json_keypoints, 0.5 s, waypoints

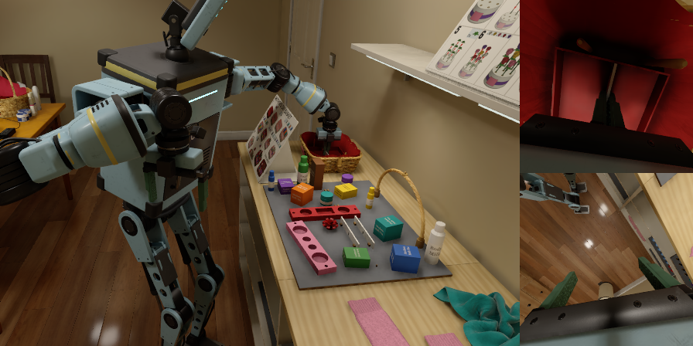R 297 -364 1140, 0 0 -100, 99 17 0, 110. L 311 746 849, -6 9 -99, 84 54 0, 3. Base. Camera 775 -951 1576, -39 81 -44, 89 45 3
{"right": {"points": [297.1, -364.6, 1260.0, 233.1, -375.2, 1139.9, 361.3, -353.5, 1140.1]}, "left": {"points": [317.9, 735.8, 967.9, 320.5, 752.6, 848.5, 301.1, 740.1, 848.6]}, "base": [0.0, 0.0, 0.000]}

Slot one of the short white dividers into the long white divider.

{"right": {"points": [297.2, -364.2, 1260.0, 233.2, -374.8, 1140.0, 361.4, -353.2, 1140.1]}, "left": {"points": [317.4, 736.9, 966.7, 326.8, 756.8, 847.2, 294.8, 736.2, 847.3]}, "base": [-0.1, 0.1, 0.000]}
